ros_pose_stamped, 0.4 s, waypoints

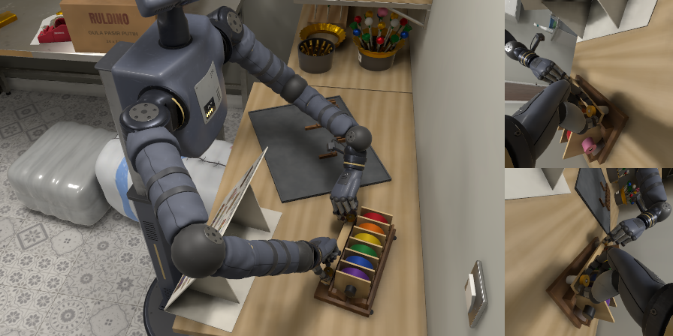R 479 -175 75, 44 6 -90, -14 99 0, 15, tips 17 24 124, 17 64 124, 7 44 66, -10 40 59, -21 40 53. L 500 23 73, 38 -21 -90, 48 88 0, 13, tips 15 -27 124, 17 -68 125, 7 -44 68, -10 -40 61, -21 -40 55. Base. Camera 569 -931 1170, -25 67 -69, 95 31 -4
right_pose: {position: {x: 0.4789, y: -0.1750, z: 0.0751}, orientation: {x: -0.067, y: 0.972, z: 0.015, w: 0.225}}
right_gripper: {position: 0.0152}
right_thumb: {thumb_x: 0.0175, thumb_y: 0.0238, thumb_z: 0.1242}
right_index: {index_x: 0.0166, index_y: 0.0645, index_z: 0.1241}
right_middle: {middle_x: 0.0068, middle_y: 0.0435, middle_z: 0.0663}
right_ring: {ring_x: -0.0098, ring_y: 0.0400, ring_z: 0.0592}
right_little: {little_x: -0.0215, little_y: 0.0399, little_z: 0.0533}
left_pose: {position: {x: 0.5004, y: 0.0234, z: 0.0731}, orientation: {x: 0.243, y: 0.944, z: -0.054, w: 0.215}}
left_gripper: {position: 0.0135}
left_thumb: {thumb_x: 0.0149, thumb_y: -0.0273, thumb_z: 0.1241}
left_index: {index_x: 0.0167, index_y: -0.0680, index_z: 0.1253}
left_middle: {middle_x: 0.0068, middle_y: -0.0436, middle_z: 0.0684}
left_ring: {ring_x: -0.0096, ring_y: -0.0405, ring_z: 0.0608}
left_little: {little_x: -0.0212, little_y: -0.0400, little_z: 0.0550}
base: {forward: 0.0000, left: 0.0000, turn_left: 0.000}

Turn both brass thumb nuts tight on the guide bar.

right_pose: {position: {x: 0.4798, y: -0.1779, z: 0.0752}, orientation: {x: -0.276, y: 0.934, z: 0.062, w: 0.217}}
right_gripper: {position: 0.0147}
right_thumb: {thumb_x: 0.0146, thumb_y: 0.0239, thumb_z: 0.1243}
right_index: {index_x: 0.0146, index_y: 0.0647, index_z: 0.1251}
right_middle: {middle_x: 0.0058, middle_y: 0.0435, middle_z: 0.0743}
right_ring: {ring_x: -0.0098, ring_y: 0.0400, ring_z: 0.0662}
right_little: {little_x: -0.0215, little_y: 0.0389, little_z: 0.0593}
left_pose: {position: {x: 0.5003, y: 0.0212, z: 0.0733}, orientation: {x: -0.093, y: 0.971, z: 0.021, w: 0.221}}
left_gripper: {position: 0.0092}
left_thumb: {thumb_x: 0.0151, thumb_y: -0.0309, thumb_z: 0.1241}
left_index: {index_x: 0.0152, index_y: -0.0650, index_z: 0.1253}
left_middle: {middle_x: 0.0058, middle_y: -0.0436, middle_z: 0.0744}
left_ring: {ring_x: -0.0096, ring_y: -0.0405, ring_z: 0.0658}
left_little: {little_x: -0.0212, little_y: -0.0390, little_z: 0.0600}
base: {forward: 0.0001, left: 0.0000, turn_left: -0.001}
